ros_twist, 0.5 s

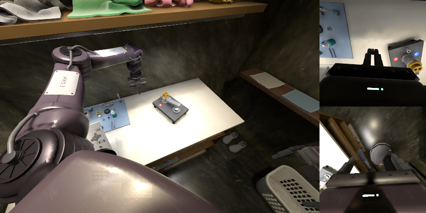R 356 -300 295, 0 0 -100, -87 -50 0, 110. L 560 446 164, -1 0 -100, 74 -67 -1, 9. Base. Camera 123 38 688, 56 31 -77, 48 -88 0

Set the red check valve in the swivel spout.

right_twist: {linear: {x: 0.000, y: -0.001, z: 0.000}, angular: {x: 0.00, y: 0.00, z: 0.00}}
right_gripper: {position: 0.110}
left_twist: {linear: {x: 0.116, y: -0.199, z: 0.050}, angular: {x: 0.00, y: 0.00, z: 0.59}}
left_gripper: {position: 0.000}
cmd_vel: {linear: {x: 0.000, y: 0.000}, angular: {z: 0.000}}
